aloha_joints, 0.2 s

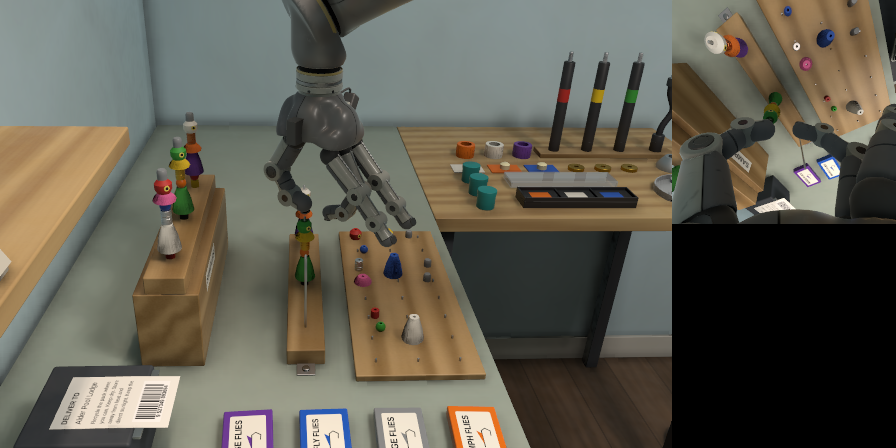R joints -48 52 -63 96 29 77 142, 634 53 137, 1 0 -100, -97 23 -1, 21, tips 0 -23 158, 30 124 158, 0 21 160, -30 124 157. Torso joints 734. Camera 370 827 538, 26 -85 -45, -95 -30 2
[-0.831, 0.902, -1.099, 1.675, 0.505, 1.336, 2.478, 0.14, 0.000, -0.023, 0.158, 0.030, 0.124, 0.158, 0.000, 0.021, 0.160, -0.030, 0.124, 0.157, 0.734]

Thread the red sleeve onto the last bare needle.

[-0.890, 0.844, -1.084, 1.795, 0.514, 1.247, 2.372, 0.14, 0.000, -0.023, 0.158, 0.030, 0.125, 0.156, 0.000, 0.020, 0.160, -0.030, 0.125, 0.157, 0.734]
